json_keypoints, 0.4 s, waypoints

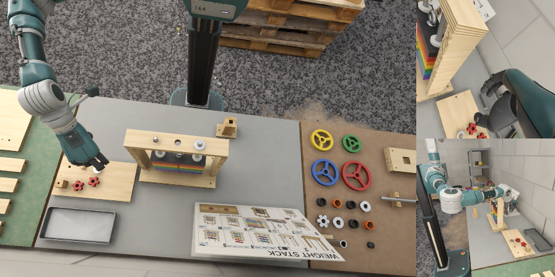R 554 -278 242, 1 1 -100, 78 63 1, 40, tips 15 20 124, 24 74 125, 6 74 125, -10 40 66, -21 39 60. Base. Camera 719 0 933, -35 7 -93, -8 99 10
{"arm": {"points": [552.9, -278.6, 361.7, 530.9, -296.4, 241.3, 577.4, -259.0, 242.1], "thumb": [15.3, 19.7, 124.0], "index": [23.8, 74.4, 125.1], "middle": [6.4, 74.3, 125.2], "ring": [-9.9, 40.3, 66.0], "little": [-21.1, 38.8, 59.8]}, "base": [0.0, 0.0, 0.000]}

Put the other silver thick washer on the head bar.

{"arm": {"points": [554.7, -353.3, 211.1, 542.1, -377.9, 90.5, 572.8, -326.2, 91.7], "thumb": [15.2, 20.1, 124.0], "index": [23.7, 74.6, 125.1], "middle": [6.4, 74.8, 125.3], "ring": [-9.9, 40.6, 65.8], "little": [-20.9, 38.8, 59.8]}, "base": [0.1, -0.1, 0.000]}
